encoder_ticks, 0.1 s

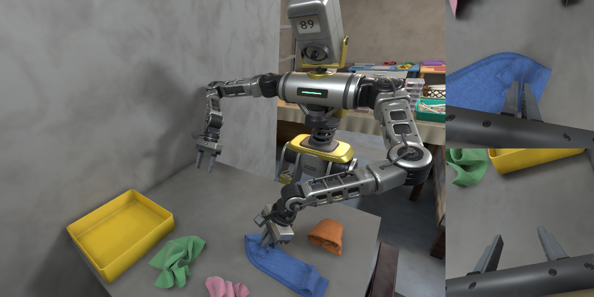R joints 65 78 -85 123 51 -56 53, 436 -311 136, 50 4 -86, 7 -100 0, 60. L joints 68 26 -92 75 78 -52 16, 528 61 37, 18 -33 -93, -57 -80 17, 7. Torso joints 447. Base. Camera 943 330 637, -63 -63 -45, -68 73 -8
2792,2932,1077,3446,2624,1411,2647,60,2821,2343,996,2905,2930,1460,2235,7,447,0,0,2048

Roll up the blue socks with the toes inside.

2792,2931,1077,3446,2624,1411,2647,60,2818,2346,1008,2895,2959,1456,2207,7,447,0,0,2048
